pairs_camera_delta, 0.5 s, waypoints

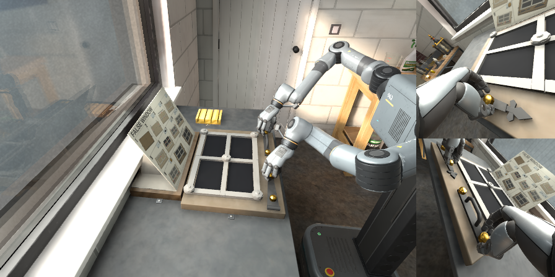R 307 -38 1262, 0 83 56, -87 28 -41, 28, tips 17 25 123, 26 69 124, 6 69 125, -13 40 65. L 261 148 994, 1 82 57, 77 -37 52, 28, tips 17 -24 124, 26 -69 124, 6 -69 124, -13 -40 65. Base. Camera 718, -1 -82 -57

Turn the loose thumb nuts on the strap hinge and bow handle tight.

R: position x=+0 y=+0 z=-1 rotation rx=-0.1 ry=-10.5 rz=-7.1 grip=-1 thumb thumb_x=+0 thumb_y=+0 thumb_z=+0 index index_x=+0 index_y=+0 index_z=+0 middle middle_x=+0 middle_y=-1 middle_z=+0 ring ring_x=+0 ring_y=+0 ring_z=+1 | L: position x=+0 y=+0 z=+1 rotation rx=-0.3 ry=-10.1 rz=-7.3 grip=+1 thumb thumb_x=+0 thumb_y=+0 thumb_z=+0 index index_x=+0 index_y=+1 index_z=+0 middle middle_x=+0 middle_y=+1 middle_z=+0 ring ring_x=+0 ring_y=+0 ring_z=+0 | base forward=+0 left=+0 turn_left=+0.0
